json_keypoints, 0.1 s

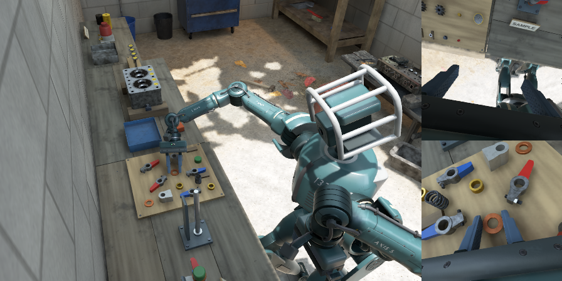R 501 -363 828, 15 69 -70, 98 -22 0, 34. L 328 332 1155, 0 0 -100, 0 -100 0, 110. Base. Camera 642 637 1844, -22 -73 -65, -96 29 0
{"right": {"points": [482.8, -446.0, 912.0, 474.8, -357.0, 827.5, 527.4, -368.6, 827.5]}, "left": {"points": [328.3, 332.3, 1275.3, 328.5, 267.1, 1155.4, 328.3, 397.1, 1155.2]}, "base": [0.0, 0.0, 0.000]}

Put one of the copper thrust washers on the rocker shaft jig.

{"right": {"points": [482.3, -442.4, 942.3, 479.3, -354.8, 857.7, 520.9, -363.9, 857.5]}, "left": {"points": [328.6, 332.0, 1275.3, 328.8, 266.9, 1155.4, 328.6, 396.9, 1155.3]}, "base": [-0.1, -0.1, 0.000]}
